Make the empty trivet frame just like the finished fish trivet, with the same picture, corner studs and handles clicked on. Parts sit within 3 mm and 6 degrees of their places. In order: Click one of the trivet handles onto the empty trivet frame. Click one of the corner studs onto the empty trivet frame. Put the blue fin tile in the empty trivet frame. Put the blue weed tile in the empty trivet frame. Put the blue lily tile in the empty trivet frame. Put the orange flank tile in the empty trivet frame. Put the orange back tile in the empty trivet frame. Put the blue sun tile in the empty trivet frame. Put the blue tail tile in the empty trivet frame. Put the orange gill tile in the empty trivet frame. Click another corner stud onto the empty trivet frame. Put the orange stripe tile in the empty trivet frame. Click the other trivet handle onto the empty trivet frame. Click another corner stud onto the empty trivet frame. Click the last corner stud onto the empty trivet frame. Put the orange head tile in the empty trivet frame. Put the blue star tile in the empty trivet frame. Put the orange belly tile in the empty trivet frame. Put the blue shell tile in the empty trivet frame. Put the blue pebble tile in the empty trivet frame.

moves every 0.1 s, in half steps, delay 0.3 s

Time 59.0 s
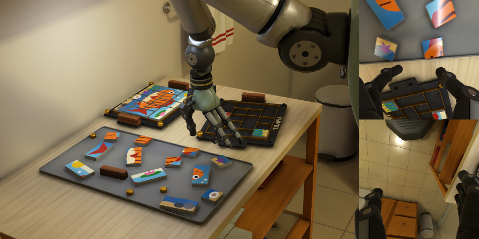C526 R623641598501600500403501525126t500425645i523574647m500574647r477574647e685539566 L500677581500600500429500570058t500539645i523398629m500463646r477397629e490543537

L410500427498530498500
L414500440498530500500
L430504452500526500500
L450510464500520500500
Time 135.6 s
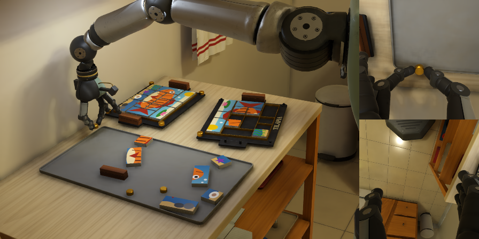C526 R623641598501600500403501525126t500425645i523574647m500574647r477574647e685538566 L427678619500600500447500415015t500517645i523411640m500485646r477413640e488576571

L614494553498506500500
L618496554500506500500
L614496551500504500500
L614496553500504500500
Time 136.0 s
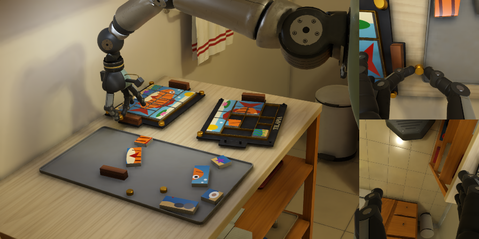C526 R623641598501600500403501525126t500425645i523574647m500574647r477574647e685538566 L446677629500600500444500417015t500517645i523411640m500485646r477413640e490570572

L614496553500504500500
L612496553500504500500
L612496553500506500500
L614496555
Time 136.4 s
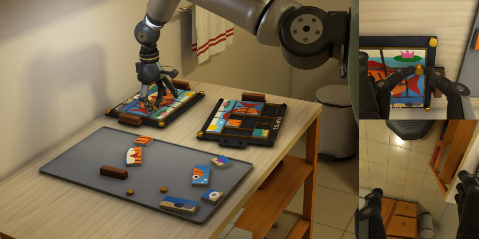C526 R623641598501600500403501525126t500425645i523574647m500574647r477574647e685538566 L471677641500600500442499419015t500517645i523411640m500485646r477413640e495565577

L612496553502504498500
L612496555502506498500
L604496549
L593498543500504500500
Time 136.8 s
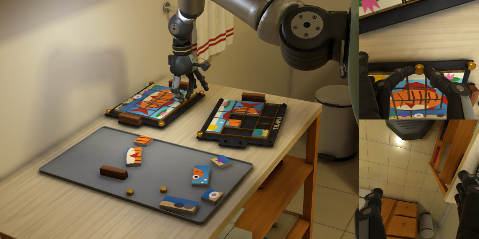C526 R623641598501600500403501525126t500425645i523574647m500574647r477574647e685538566 L499677655500600500439499421015t500517645i523411640m500485646r477413640e507563589

L573506533500504500500
L552514525
L532516514502502500500
L519512506
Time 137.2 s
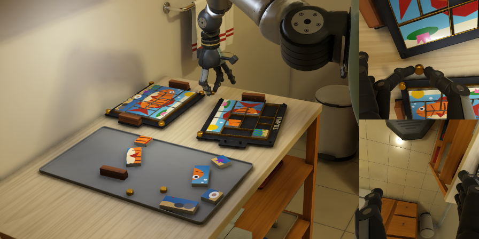C526 R623641598501600500403501525126t500425645i523574647m500574647r477574647e685538566 L518678665500600499436499423015t500517645i523411640m500485646r477413640e517563596

L508504500
hold
hold
hold
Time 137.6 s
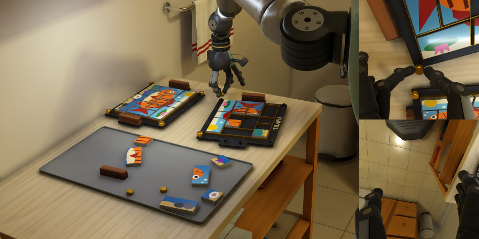C526 R623641598501600500403501525126t500425645i523574647m500574647r477574647e685538566 L524681668499600500435500424015t500517645i523411640m500485646r477413640e522566601

hold
L498498500
hold
L500496498
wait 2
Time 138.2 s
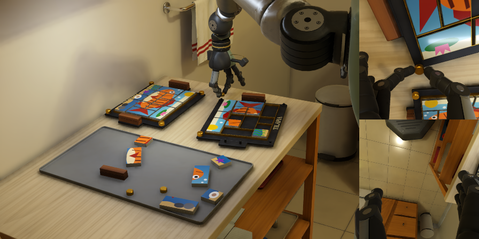C526 R623641598501600500403501525126t500425645i523574647m500574647r477574647e685538566 L524681668500600500435500424015t500517645i523411640m500485646r477413640e522566601

L500504498
L500510498500502498500
L500510498
L500508498500500500500
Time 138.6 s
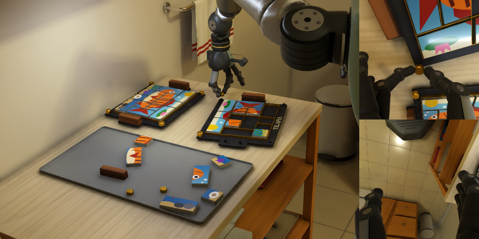C526 R623641598501600500403501525126t500425645i523574647m500574647r477574647e685538566 L524681668500600500435500424015t500517645i523411640m500485646r477413640e522567601

L501506496
L503504496
L502504498
L500504498
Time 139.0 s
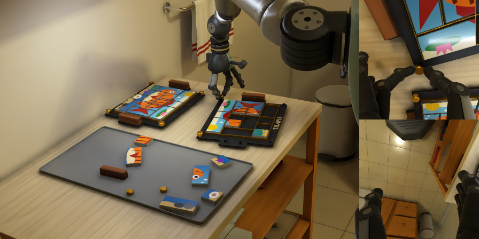C526 R623641598501600500403501525126t500425645i523574647m500574647r477574647e685538566 L523684668500600500435500424015t500517645i523411640m500485646r477413640e522568601

hold
hold
Lt500497499m500504499
Lt500499500m500501500
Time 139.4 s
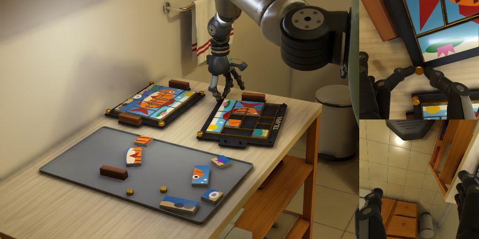C526 R623641598501600500403501525126t500425645i523574647m500574647r477574647e685538566 L523685668500600500435500424015t500517645i523411640m500485646r477413640e523569602

Lt500501500m500499500
hold
Lt500501500m500499500
Lt500502500m500499500
Lt500503500m500497500
Lm500498500
Li500494496m500498500r500494496
Li500490493m500498500r500489493
Lt500501500i500490492r500488492
L503492496i500492494r500491493
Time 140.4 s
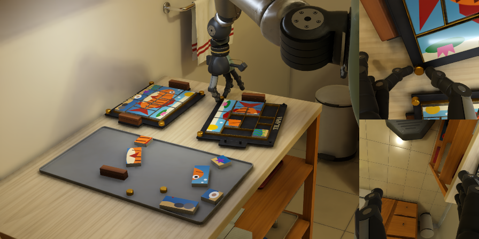C526 R623641598501600500403501525126t500425645i523574647m500574647r477574647e685538566 L523686668500600500435500424021t500521645i523411640m500482646r477413640e522569602

L503484496r500495496
L500480498r500497497
L500480498i500496496r500497497
L503486496i500496496
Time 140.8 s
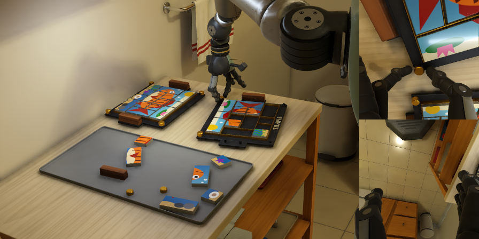C526 R623641598501600500403501525126t500425645i523574647m500574647r477574647e685538566 L523685668500600500435500424024t500522645i523402633m500480646r477400632e522568601

hold
Li500498498
hold
Lt500498500i500496496m500501500
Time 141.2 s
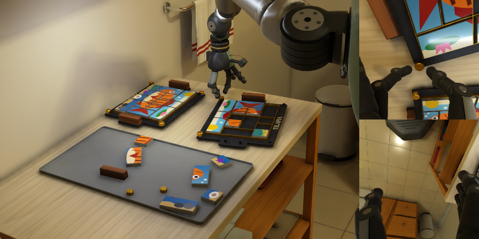C526 R623641598501600500403501525126t500425645i523574647m500574647r477574647e685538566 L523682668500600500435500424024t500522645i523401632m500480646r477398629e522567601

L502498500t500495500m500504500
L504498503i500495496
L506498503t500495500m500504500
L506498501t500495500m500504500
L504498501t500495500m500504500
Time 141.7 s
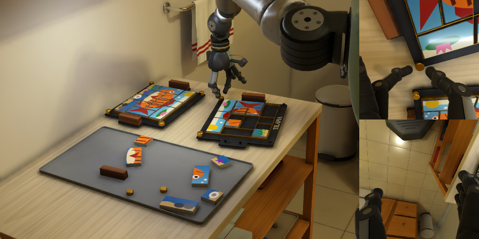C526 R623641598501600500403501525126t500425645i523574647m500574647r477574647e685538566 L524682669500600500435500424018t500519645i523401633m500483646r477397629e523567601

L504496501t500495500m500504500
Lt500495500m500504500
L502498498t500495500m500504500
L502504498t500495500m500504500
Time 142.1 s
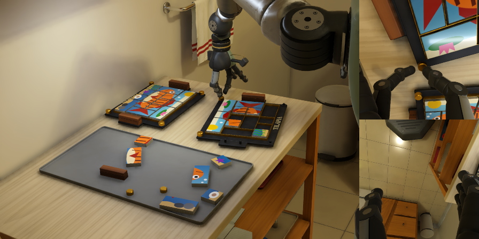C526 R623641598501600500403501525126t500425645i523574647m500574647r477574647e685538566 L524682670500600500435500424010t500514645i523399630m500486646r477397629e523567602

L502508498t500495500m500504500
L500512498m500504500
L500518498m500505500
L502522498t500492497i500500499m500512495r500502502
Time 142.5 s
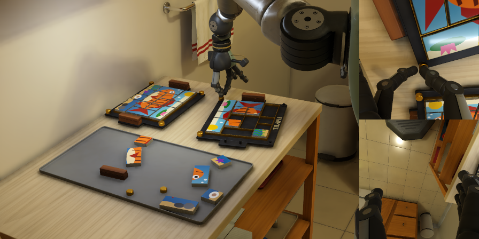C526 R623641598501600500403501525126t500425645i523574647m500574647r477574647e685538566 L525683670500600500435500424000t500509645i523399630m500491646r477397629e524568602

L502524500t500481490i500502502m500529482r500505505e509514508
L502524500t500471481i500505504m500542466r500506505e511512508
L504520503500502498500t500469478i500506505m500544461r500506505
L504510503i500507505m500544462r500506505
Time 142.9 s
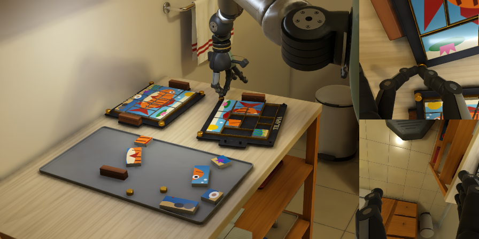C526 R623641597501600501403501525126t500425645i523574647m500574647r477574647e685538566 L524683669500600500435500424000t500506644i523401632m500494646r477399630e525569603

L504500501i500506505r500506505
L504492501t500471480i500505504r500507505
L502486498i500506504
L501484494t500471480i500503502
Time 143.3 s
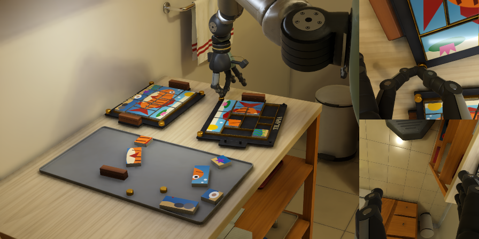C526 R623641598501600500403501525126t500425645i523574647m500574647r477574647e685539566 L524684670500600499435500424000t500504642i523407637m500494646r477405636e526569603

Li500501500r500503502
L501496496r500503502
hold
L501496496t500474483m500541467r500503501
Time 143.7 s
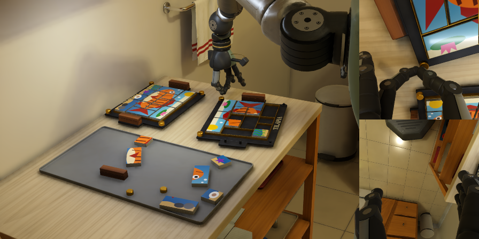C526 R623641598501600500403501525126t500425645i523574647m500574647r477574647e685538566 L525682670500600500434500425000t500504642i523414642m500494646r477411640e525567602

L491482484500508500500t500488491i500492495m500527480r500497498
L477470471500518500500t500515501i500486490m500494498r500491494
L459474451500530500500t500533502i500482486m500469501r500488492
L442486433500538500500t500533502m500465503r500491493
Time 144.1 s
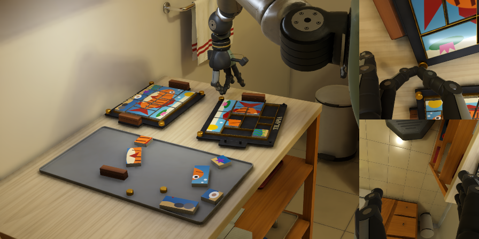C526 R623641598501600500403501525126t500425645i523574647m500574647r477574647e685538566 L524681669501600500433500426000t500504642i523415643m500494646r477415642e524565601

L426494418500544500500t500527501m500472502r500493494
L416498408500548498500t500514500i500494495m500488500
L413500403500550498500i500497498r500496497
L413498401500550500500i500496496e455474440
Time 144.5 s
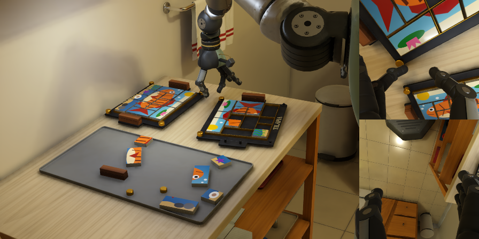C526 R623641598501600500403501525126t500425645i523574647m500574647r477574647e685538566 L511677656500600500415500447052t500534645i523402633m500464647r477404635e513558591

L412498399500550500500t500501500i500498498r500496496e464474444
L411498401500550500500m500501500r500496496
L413498403500548500500r500496496
L413498405500548500500t500500501
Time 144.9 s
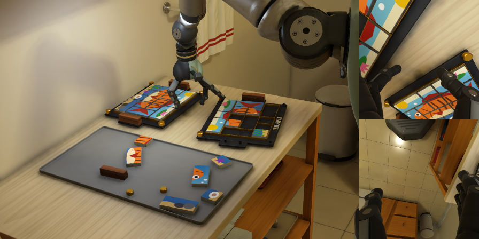C526 R623641598501600500403501525126t500425645i523574647m500574647r477574647e685538566 L492677635502600500402502482062t500540644i523398630m500461647r477402633e502552576

L418500408500550500500t500499501m500501500e494482470
L428500419500548500500t500499500
L444502434498542502500t500499500r500498498
L460508453500532502500
